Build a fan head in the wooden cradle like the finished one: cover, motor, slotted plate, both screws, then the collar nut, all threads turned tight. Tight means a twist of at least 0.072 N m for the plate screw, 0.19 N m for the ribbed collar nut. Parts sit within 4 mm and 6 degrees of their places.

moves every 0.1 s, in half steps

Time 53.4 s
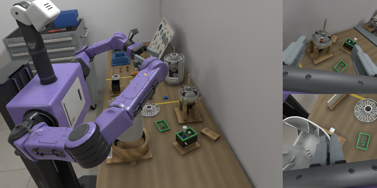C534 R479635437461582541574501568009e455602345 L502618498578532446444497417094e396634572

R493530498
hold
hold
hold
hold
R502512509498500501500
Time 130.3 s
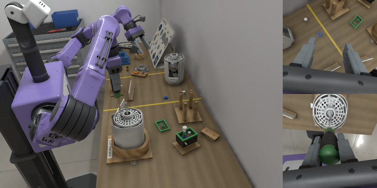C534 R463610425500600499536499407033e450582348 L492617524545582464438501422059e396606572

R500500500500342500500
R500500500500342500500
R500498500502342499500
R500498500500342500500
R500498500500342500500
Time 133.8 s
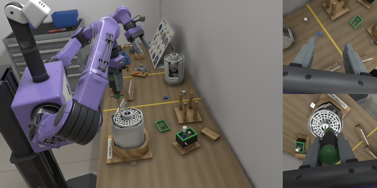C534 R463611425499600501421499562033e452585347 L492617524545582464438501422059e396606572

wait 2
R500502500500502500500
R500494500500494500500
R500494500500452500500
R500494500500404500500
R500496500502364499500
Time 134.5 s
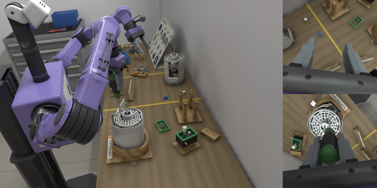C534 R463611425499600501416499554033e452585347 L493617524545582464438500422059e396606572

R500498500500348500500
R500498500500344500500
R500500500499342498500
R500500500500342500500
R499500498500342500500
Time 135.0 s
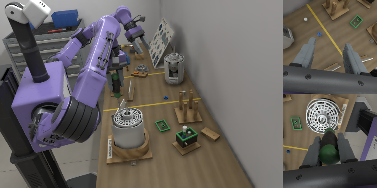C534 R463610425499600500418499443033e451583347 L492617524545582464438500422059e396606572

R499500498500342500500
R500498500500342500500
R500500500500342500500
R500500500500342500500
R500500500500342500500
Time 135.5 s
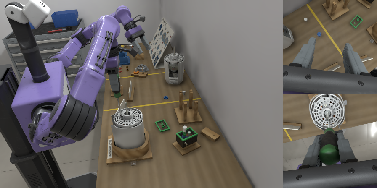C534 R463611425499600499514499401033e449582348 L492617524545582464438500422059e396606572

R500498500502342499500
R500498500502342499500
R500500500500342500500e503504497
R500500500500342500500
R500500500500342500500
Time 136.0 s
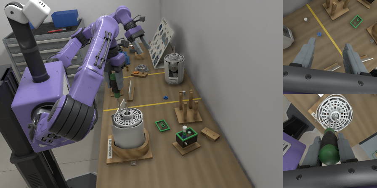C534 R463610425501600499595499469033e449582347 L492617524545582464438501422059e396606572

R500500500500344500500
R500500500500344500500
R500498500499342498500
R500500500500350500500
R500506500500390500500
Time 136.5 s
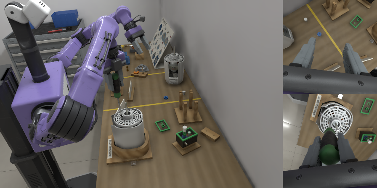C534 R463610425501600500578499563033e449582347 L492617524545582464438500422059e396606572

R500512500500448500500
R500512500500528500500
R500510500500592500500
R501510502500636500500
R501508502500654500500
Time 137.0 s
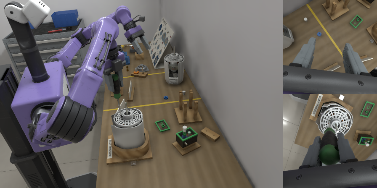C534 R463611425501600501573499568033e449582346 L492617524545582464438501422059e396606572

R503508500500658500500
R502508499500660500500e508508501
R502508499500660500500
R502508499500660500500
R502508499501660502500
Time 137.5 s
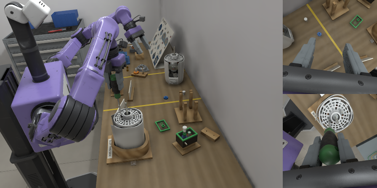C534 R463611425501600499590499456033e450582347 L492617524545582464438501422059e396606572

R502508499500660500500
R500508500500662500500
R500508500500662500500
R500508500501660502500
R502508499501660502500
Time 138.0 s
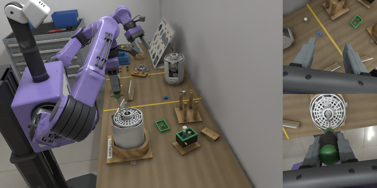C534 R463611425500600499500499400033e450582347 L492617524545582464438501422059e396606572

R502508499501660502500
R501508502501660502500
R501510502501660502500e509512498
R501510502501660502500e510514497
R501510502501660502500e510514497
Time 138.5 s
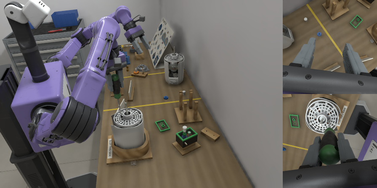C534 R463611425499600499411499455033e451583347 L492617524545582464438501422059e396606572

R501510502501660502500e507512496
R501510502501660502500e507512496
R501510502501652502500
R503510500501612502500
hold
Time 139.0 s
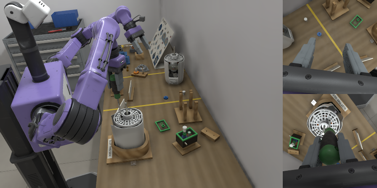C534 R463611425500600500417499555033e452585347 L492617524545582464438501422059e396606572

hold
R500510500500508500500
hold
hold
hold
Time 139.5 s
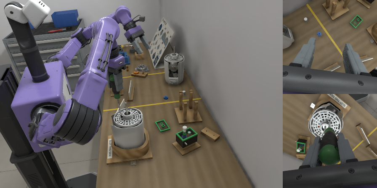C534 R463611425500600500423500564033e452585347 L492617524545582464438501422059e396606572

R503502500
R503494500501492502500
R503492500501452502500
R500492500500404500500
R499496498502364499500
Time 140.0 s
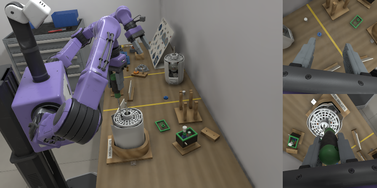C534 R463611425499600501407499538033e451584347 L493617524545582464438500422059e396606572

R499498498500348497500
R500500500500342500500
R500500500499342498500
R500500500499342498500
R500500500500342500500
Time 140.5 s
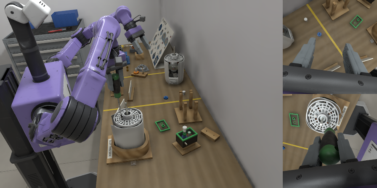C534 R463611425499600500418499443033e450583347 L493617524545582464438500422059e396606572

R500498500500342500500
R500500500500342500500
R500500500500342500500
R500500500499342498500
R500498500499342498500
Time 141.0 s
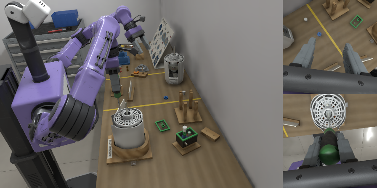C534 R463611425500600499515499401033e449582347 L492617524545582464438500422059e396606572

R500498500500342500500
R500500500500342500500e502504499
R500500500500342500500
R500500500500342500500
R500498500500344500500
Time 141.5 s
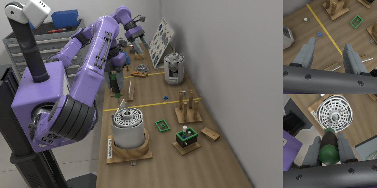C534 R464611425501600499598499480033e449582347 L492617524545582464438500422059e396606572

R500498500500344500500
R500500500500342500500
R500500500500342500500
R500502500500350500500
R498506501500392500500
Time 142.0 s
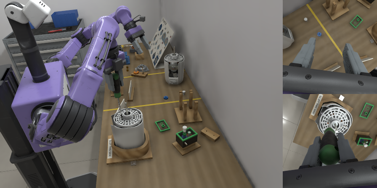C534 R464611425501600501571499571033e448582346 L492617524545582464438500422059e396606572

R497512500499448498500
R500512500499528498500
R500510500500592500500
R503510500500636500500
R503508500500654500500e508506501
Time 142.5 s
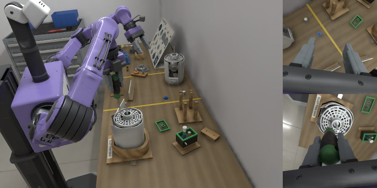C534 R463611425501600500580499560033e448582346 L492617524545582464438501422059e396606572

R503508500500658500500
R502508499500660500500
R502508499500660500500
R502508499500660500500
R502508499500660500500
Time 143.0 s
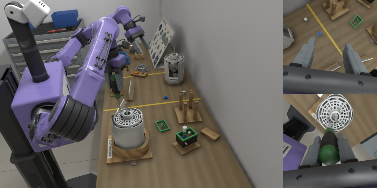C534 R463611425501600499584499446033e449582347 L492617524545582464438501422059e396606572

R502508499500660500500
R502508499500660500500
R502508499500660500500
R500508500500660500500
R500508500500660500500
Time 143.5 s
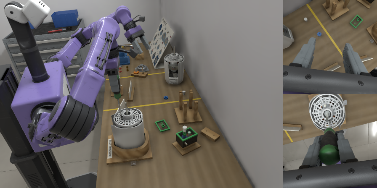C534 R463611425500600499490499401033e450582347 L492617524545582464438501422059e396606572

R500508500500660500500
R502508499501660502500e509514498
R502508499501662502500
R503508500501662502500
R501508502501660502500
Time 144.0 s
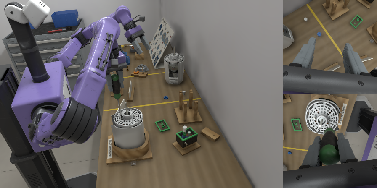C534 R463612425499600500406499466033e451584347 L492617524545582464438501422059e396606572

R501508502500660500500
R501508502500660500500
R501508502500652500500
R502508499501612502500
R502508499
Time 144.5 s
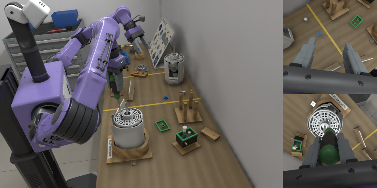C534 R463612425500600500417500555033e451584347 L492617524545582464438501422059e396606572

hold
hold
R501508502500502500500
hold
hold
R500500500
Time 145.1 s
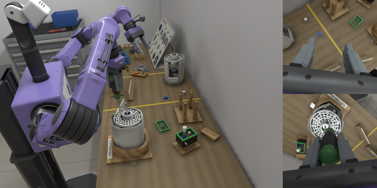C534 R463612425500600501423499563033e451584347 L492617524545582464438501422059e396606572

R500494500500494500500
R500494500500452500500
R500494500500404500500
R500496500500364500500
R500498500500348500500
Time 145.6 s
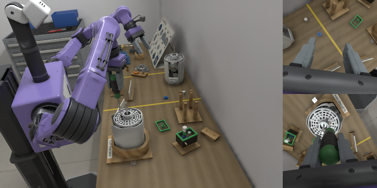C534 R463611425499600501407499537033e450584347 L492617524545582464438500422059e396606572

R502498499500344500500
R500500500500342500500
R500500500500342500500
R500500500499342498500
R500500500499342498500
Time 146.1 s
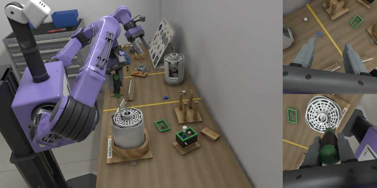C534 R463611425499600499432499426033e450582347 L492617524545582464438501422059e396606572

R500498500500342500500e502500499
R500498500500342500500
R500498500500342500500
R502500499500342500500
R500500500500342500500
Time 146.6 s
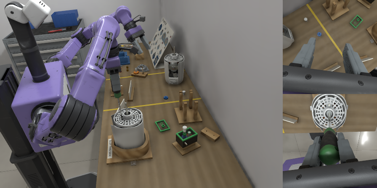C534 R464611425500600499525499403033e449582347 L492617524545582464438500422059e396606572

R500500500500342500500
R500500500500342500500
R500500500500342500500
R500500500500342500500
R500498500500342500500
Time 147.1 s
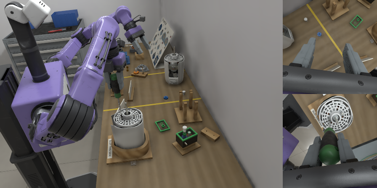C534 R464611425501600500600499491033e449581347 L492617524545582464438500422059e396606572

R500498500500342500500
R498498501500342500500
R498500501500350500500
R499508498500392500500
R499514498500448500500
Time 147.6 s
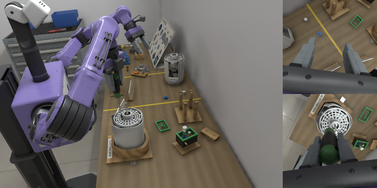C534 R463611426501600501557499582033e448582346 L492617524545582464438500422059e396606572

R500514500500528500500
R501510502500592500500e508508501
R501508502500636500500
R503508500500654500500
R503508500500660500500
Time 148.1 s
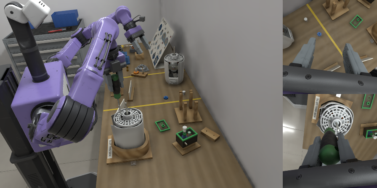C534 R463612425501600500591499542033e449582347 L492617524545582464438501422059e396606572

R502508499500660500500
R502508499500660500500
R502508499500660500500
R502508499500660500500
R502508499500660500500
